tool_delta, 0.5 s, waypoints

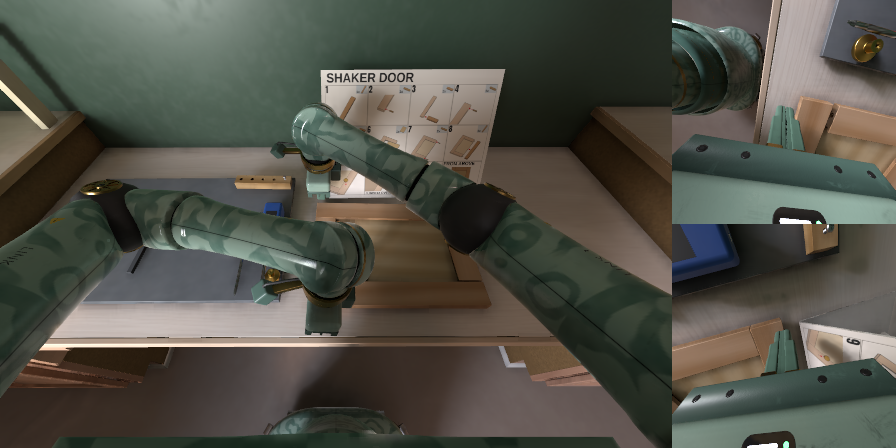R -36 450 434, -1 98 20, 0 -20 98, 0. L -31 457 146, -14 99 1, 1 -1 100, 0. Base. Head 0 53. Camera 1271, 0 80 60, 100 0 0

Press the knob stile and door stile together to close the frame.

R496509545499499502500 L495516540501500500505 B500500500
